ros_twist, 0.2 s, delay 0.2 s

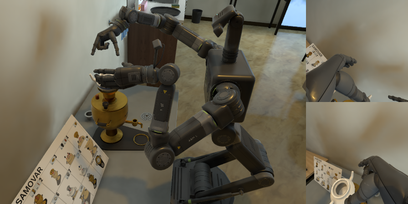R 581 25 468, -13 67 -73, 98 20 1, 68, tips 15 -9 124, 15 103 124, 6 44 74, -10 40 66, -21 39 60. L 492 243 515, 73 -64 -24, -66 -75 -1, 96, tips 15 12 123, 21 -106 124, 4 -106 125, -13 -107 122, -28 -104 102. Base. Camera 274 960 921, 6 -80 -60, -99 -12 6

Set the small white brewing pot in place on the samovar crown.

right_twist: {linear: {x: -0.048, y: 0.011, z: 0.000}, angular: {x: 0.01, y: 0.02, z: -0.73}}
right_gripper: {position: 0.068}
right_thumb: {thumb_x: 0.000, thumb_y: 0.000, thumb_z: 0.000}
right_index: {index_x: 0.000, index_y: 0.000, index_z: 0.000}
right_middle: {middle_x: 0.000, middle_y: 0.000, middle_z: 0.000}
right_ring: {ring_x: 0.000, ring_y: 0.000, ring_z: 0.000}
right_little: {little_x: 0.000, little_y: 0.000, little_z: 0.000}
left_twist: {linear: {x: 0.000, y: 0.000, z: 0.000}, angular: {x: 0.00, y: 0.00, z: 0.00}}
left_gripper: {position: 0.096}
left_thumb: {thumb_x: 0.000, thumb_y: 0.000, thumb_z: 0.000}
left_index: {index_x: 0.000, index_y: 0.000, index_z: 0.000}
left_middle: {middle_x: 0.000, middle_y: 0.000, middle_z: 0.000}
left_ring: {ring_x: 0.000, ring_y: 0.000, ring_z: 0.000}
left_little: {little_x: 0.000, little_y: 0.000, little_z: 0.000}
cmd_vel: {linear: {x: 0.000, y: 0.000}, angular: {z: 0.00}}
